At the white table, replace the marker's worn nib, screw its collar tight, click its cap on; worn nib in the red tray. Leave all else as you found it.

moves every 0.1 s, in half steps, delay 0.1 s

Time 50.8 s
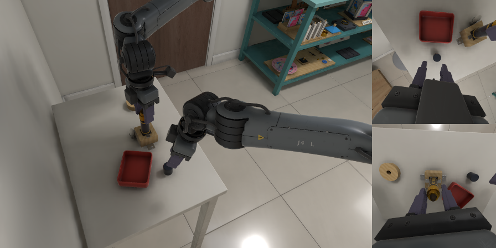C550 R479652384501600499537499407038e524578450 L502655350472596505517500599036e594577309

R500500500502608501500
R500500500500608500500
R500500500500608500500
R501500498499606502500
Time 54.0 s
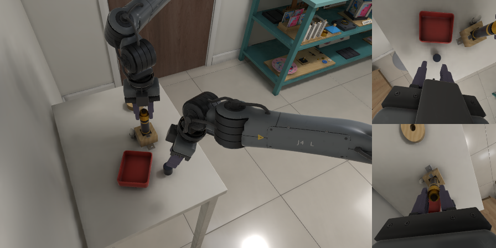C550 R478652384500600500593500536029e505567453 L501655350472596505517500599036e594577309

R502496496500392500500
R504496497500390500500
R504496497500392500500
R504496497500392500500
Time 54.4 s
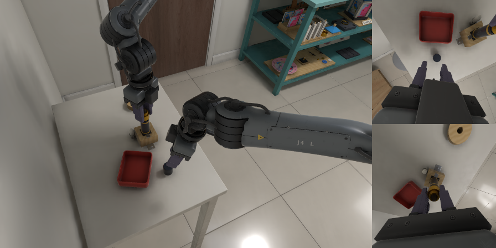C550 R478652384500600500536500593029e498561453 L501655350472596505517500599036e594577309

R504496497500390500500
R504494497500390500500
R505494498500390500500
R505494498500390500500
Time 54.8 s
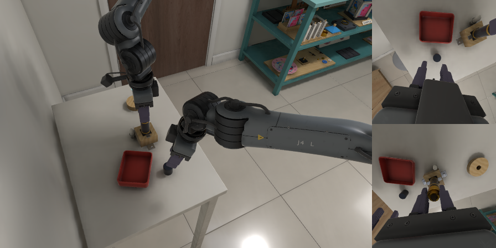C550 R478652384500600499445500584029e492554451 L501655349472596505517500599036e594577309

R505494498500392500500
R504492500500392500500
R504492500500390500500
R504492500499408502500
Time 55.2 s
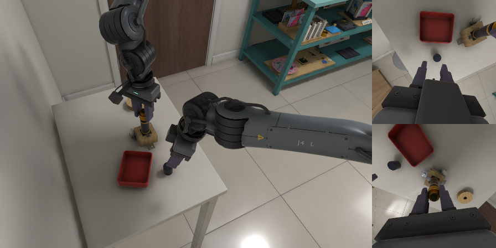C550 R478652384500600499403501526029e488547449 L501655349472596505517500599036e594577309

R504492500500450500500
hold
hold
R501500503500500500500
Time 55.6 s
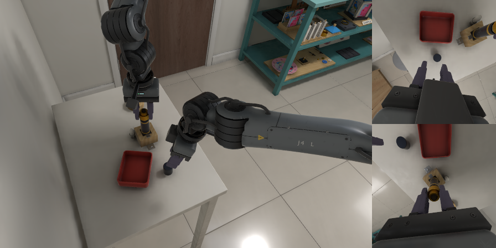C550 R478652384500600499400500493029e486545448 L502655349472596505517500599036e594577309

hold
hold
hold
R501500503500500500500
hold
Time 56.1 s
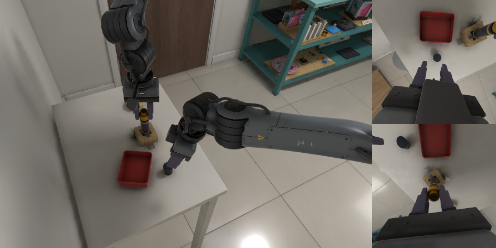C550 R478652384500600499400500492029e486545448 L502655349472596505517500599036e594577309

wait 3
R499500502500502500510
R499500502500502500509
hold
hold
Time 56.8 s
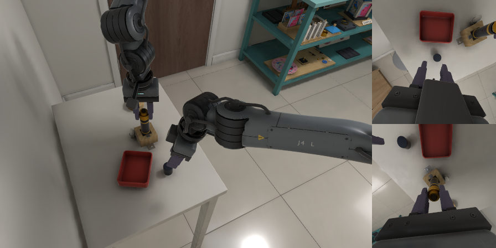C550 R478652384501600499400501492029e486545448 L502655349472596505517500599036e594577309

hold
hold
R502498496501524503500
R504494497502568501500
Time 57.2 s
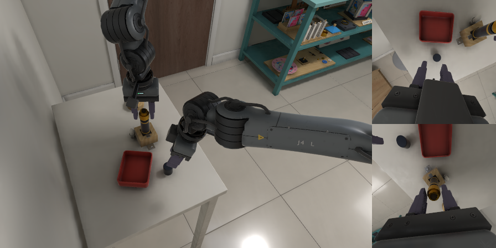C550 R478652384500600500400500499038e487546448 L502655350472596505517500599036e594577309

R504494497500600500500
R500498500500608500500
R500500500500608500500
R500500500500610500500
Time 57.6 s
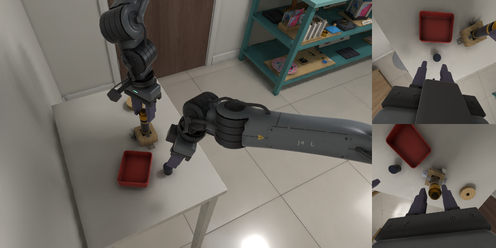C550 R479651384500600500429500571038e491552451 L502655350472596505517500599036e594577309

R500500500500610500500
R500502500500608500500
R500502500500608500500
R500500500500610500500
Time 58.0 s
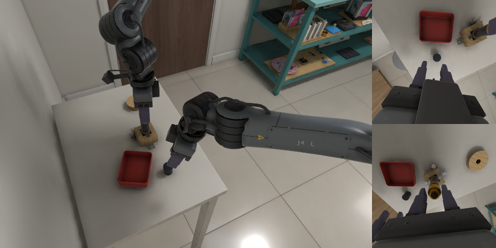C550 R479651384500600500505500600038e496559452 L502655350472596505517500599036e594577309

R500500500500610500500
R500500500500608500500
R500500500500608500500
R500502500500610500500
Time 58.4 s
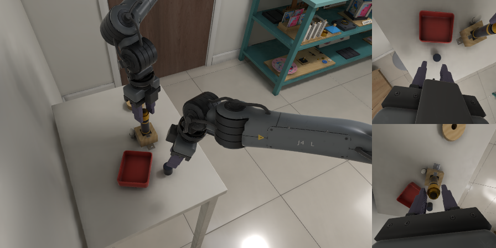C550 R479651384500600500584500554038e502565453 L502655350472596505517500599036e594577309

R500502500500610500500
R501500498500608500500
R500500500500608500500
R500502500498608499500
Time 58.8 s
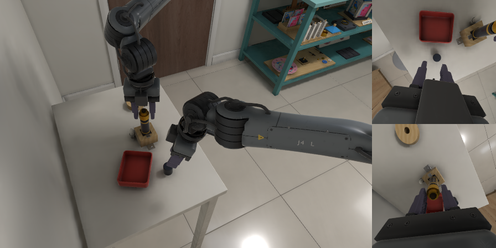C550 R479651384500600500599500484038e510570452 L502655350472596505517500599036e594577309

R500502500498608499500
R501500498500608500500
R501500498500608500500
R500500500500610500500
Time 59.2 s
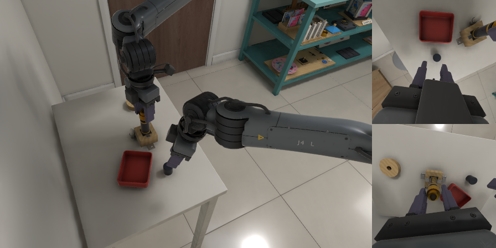C550 R479651384500600499545499411038e520576450 L502655350472596505517500599036e594577309

R499500502501610498500
R500500500500608500500
R500500500500606500500
R500500500500608500500
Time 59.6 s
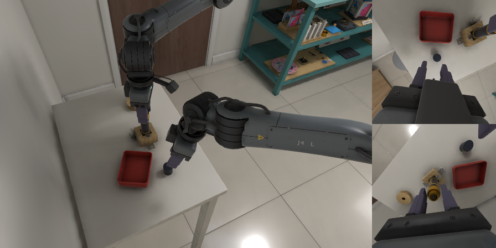C550 R479651384501600499474500403038e532581449 L502655350472596505517500599036e594577309

R499500497502608501500
R498500499502606501500
R500500500499606502500
R500502500499608502500
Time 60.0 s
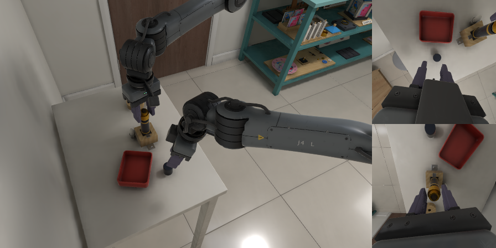C550 R479651384501600499411500454038e539582448 L502655350472596505517500599036e594577309

R500502500500588500462
R500500500500544500500
hold
hold
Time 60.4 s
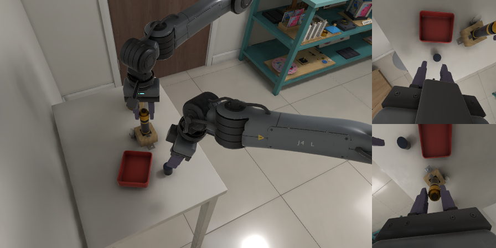C550 R478652384500600499400500494030e542583447 L501655350472596505517500599036e594577309

hold
hold
R502500501502478501500
R502500501502434501500e481496507
R502500501500400500500
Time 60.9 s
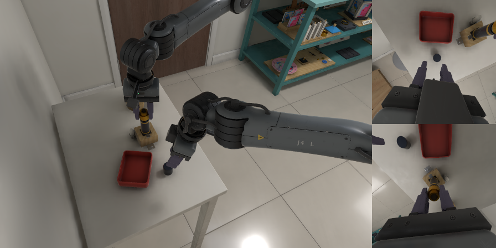C550 R478652384500600499402500481029e540582448 L502655350472596505517500599036e594577309

R502500501500390500500
R502500501499392502500
R502500501499392502500e466492506
R502500501499392502500
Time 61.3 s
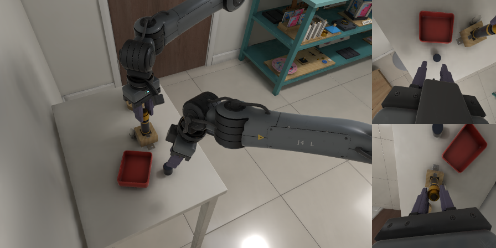C550 R479651384501600500448500415029e534581448 L502655350472596505517500599036e594577309

R502500501499392502500
R500500500499392502500
R500500500498392499500e446480508
R500498500498392499500
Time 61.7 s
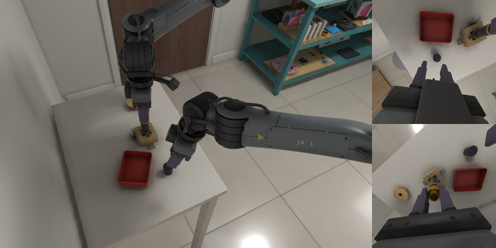C550 R478651384500600500538500408029e524577450 L502655350472596505517500599036e594577309

R501498498498392499500
R501498498498392499500
R501498498497392501500
R501498498498392499500
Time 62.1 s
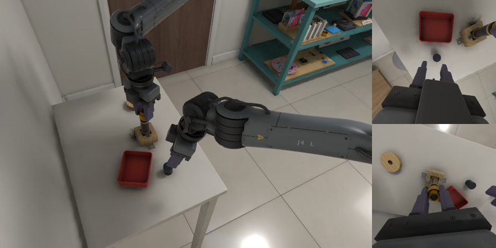C550 R478651384500600500594500466029e513572452 L501655350472596505517500599036e594577309

R501498498500392500500
R501498498500392500500
R501498498500392500500
R502498496500392500500
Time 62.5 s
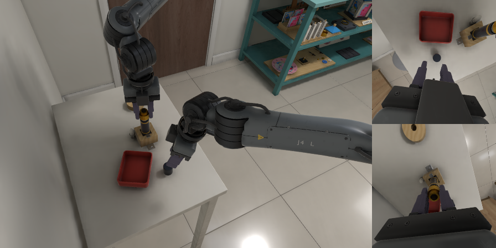C550 R478651384500600500588500547029e504566453 L501655350472596505517500599036e594577309

R502498496500392500500
R504496497500392500500
R504496497500392500500
R504496497500390500500
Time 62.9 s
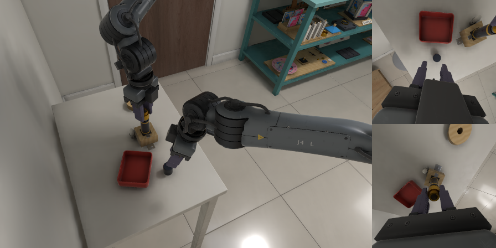C550 R478651384500600500535500594029e497560453 L501655350472596505517500599036e594577309

R504496497500390500500
R504496497500392500500
R504494497500392500500
R504494497500390500500
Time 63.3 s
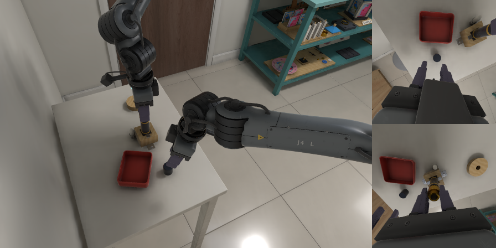C550 R478651384500600499454500589029e492553451 L501655350472596505517500599036e594577309

R504494500500392500500
R504494500500392500500
R504492500499390502500
R504492500499390502500
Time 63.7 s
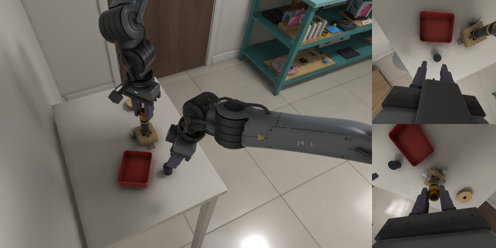C550 R478651384500600499403500525029e487547449 L501655349472596505517500599036e594577309

R504492500500392500500
R502492501502414501500
R502496501500456500500
R503500499500488500500
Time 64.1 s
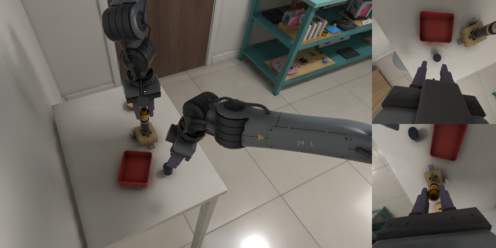C550 R478650384500600500410500457029e484541446 L502655350472596505517500599036e594577309

hold
hold
R500484500500514500500
R500466500500526500500
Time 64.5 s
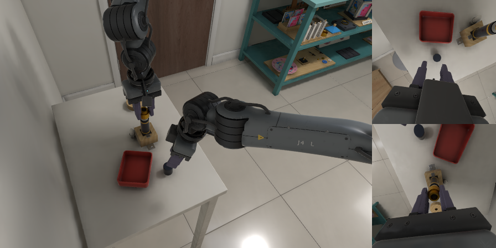C550 R479649384500600500409500459029e484540447 L502655349472596505517500599036e594577309

R500458500500532500500
R498456504500534500500 L498498504
R495452524496534503500 L491486515500504500500
R490452550492536507500 L479472535500510500500
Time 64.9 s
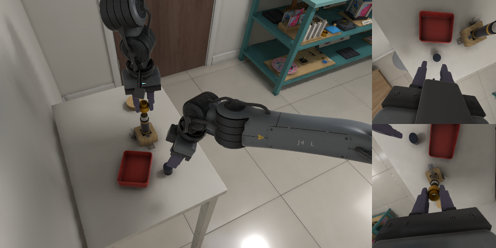C550 R479640385499600499402499480029e482538454 L501655350472596505517500598036e594577310

R482470580490542513500 L469458556502514501500
R479490596487548514500 L462446568501516503500
R480500603484552515500 L457442573499516502500
R480502603484550515500 L457442573500516500500
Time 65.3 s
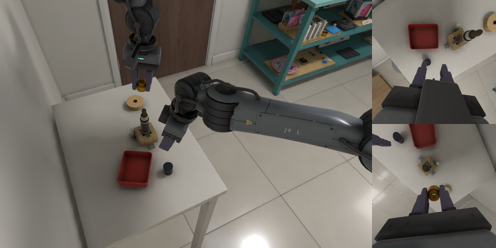C550 R474635406487599491403488519029e483537480 L493643365472596509529500596036e587582318

R482502595487546514500 L456444575502518501500
R482502580490540513500 L456452570501518503500
R488502554491528509500 L460478557499514502500
R494502532495516506500 L467506542500508500500
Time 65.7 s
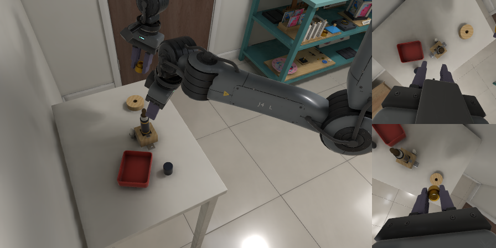C550 R471635423475596489413483547029e491536501 L485634379472595513540500592036e576585329

R497502516 L478520523500504500500
R500500504500502500500 L489522508
hold
L500504500
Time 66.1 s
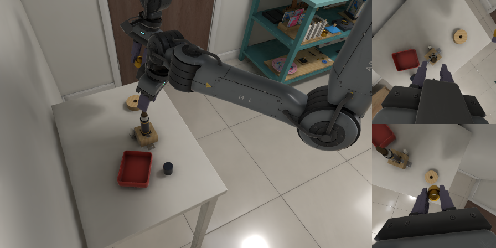C550 R471635426473596489416482551029e492536503 L481637383472595513543500590036e571585329

hold
hold
hold
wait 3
L496514500500500500494
